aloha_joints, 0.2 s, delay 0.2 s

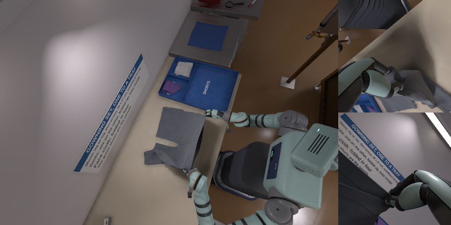R joints 34 12 -15 136 17 -100 54, 504 -143 256, 70 0 -71, 71 0 70, 0, tips 16 34 104, 18 41 105, 4 35 104. L joints 66 62 -32 109 122 -112 -65, 514 212 244, 77 1 -63, 54 51 67, 0, tips 17 -38 103, 18 -49 106, 4 -39 103. Torso joints 256. Base. Camera 488 260 1213, 23 -32 -92, -92 -37 -10
[1.153, 1.083, -0.552, 1.904, 2.130, -1.949, -1.130, 0.00, 0.017, -0.038, 0.103, 0.018, -0.049, 0.106, 0.004, -0.039, 0.103, 0.589, 0.208, -0.256, 2.375, 0.290, -1.747, 0.945, 0.00, 0.016, 0.034, 0.104, 0.018, 0.041, 0.105, 0.004, 0.035, 0.104, 0.256, 0.000, 0.000, 0.000]

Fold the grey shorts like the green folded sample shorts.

[1.154, 1.078, -0.554, 1.893, 2.127, -1.950, -1.135, 0.00, 0.019, -0.073, 0.078, 0.015, -0.017, 0.088, 0.004, -0.031, 0.097, 0.591, 0.211, -0.255, 2.366, 0.290, -1.742, 0.945, 0.00, 0.019, 0.075, 0.076, 0.014, 0.012, 0.086, 0.005, 0.023, 0.095, 0.255, -0.013, 0.000, 0.000]
